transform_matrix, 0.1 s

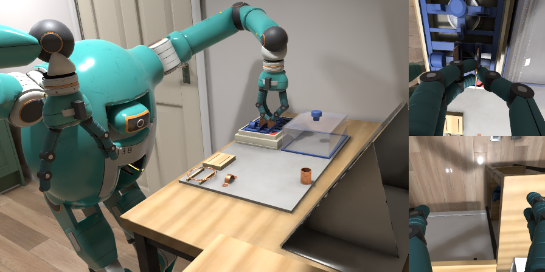R 311 -295 161, 0 0 -100, 0 100 0, 126, tips 0 -75 146, 12 74 147, -12 74 147. L 430 311 92, -7 5 -100, 100 0 -7, 0, tips 0 6 145, 12 -7 146, -12 -7 146. Base. Camera 878 -652 437, -56 75 -35, 82 57 -8
right matrix: -1.000 0.000 0.001 0.311 0.000 1.000 0.000 -0.295 -0.001 0.000 -1.000 0.161; gripper: 0.126; thumb: 0.000 -0.075 0.146; index: 0.012 0.074 0.147; middle: -0.012 0.074 0.147
left matrix: 0.000 0.998 -0.066 0.430 0.999 0.003 0.048 0.311 0.048 -0.065 -0.997 0.092; gripper: 0.000; thumb: 0.000 0.006 0.145; index: 0.012 -0.007 0.146; middle: -0.012 -0.007 0.146
base: 0.000 0.000 0.000

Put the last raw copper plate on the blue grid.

right matrix: -1.000 0.000 0.002 0.311 0.000 1.000 -0.001 -0.295 -0.002 -0.001 -1.000 0.161
left matrix: -0.001 0.998 -0.065 0.430 1.000 0.002 0.017 0.313 0.017 -0.065 -0.998 0.089; thumb: 0.000 -0.006 0.138; index: 0.012 0.003 0.141; middle: -0.012 0.004 0.141
